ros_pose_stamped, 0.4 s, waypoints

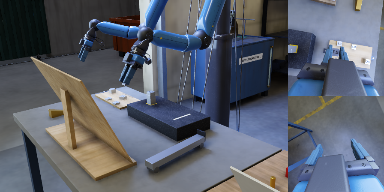R 569 -522 104, 45 -13 -88, -28 -96 0, 94. L 657 178 118, 56 1 -83, 2 -100 0, 25. Base. Camera 1313 1353 494, -51 -80 -32, -83 55 -5
right_pose: {position: {x: 0.5686, y: -0.5224, z: 0.1041}, orientation: {x: 0.961, y: -0.138, z: 0.238, w: 0.035}}
right_gripper: {position: 0.0940}
left_pose: {position: {x: 0.6568, y: 0.1776, z: 0.1183}, orientation: {x: -0.956, y: -0.009, z: -0.294, w: 0.002}}
left_gripper: {position: 0.0247}
base: {forward: 0.0000, left: 0.0000, turn_left: 0.000}

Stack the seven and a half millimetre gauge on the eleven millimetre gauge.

right_pose: {position: {x: 0.5685, y: -0.5221, z: 0.1042}, orientation: {x: 0.961, y: -0.138, z: 0.238, w: 0.036}}
left_pose: {position: {x: 0.6442, y: 0.2931, z: 0.1417}, orientation: {x: -0.956, y: -0.010, z: -0.293, w: 0.003}}
left_gripper: {position: 0.0000}
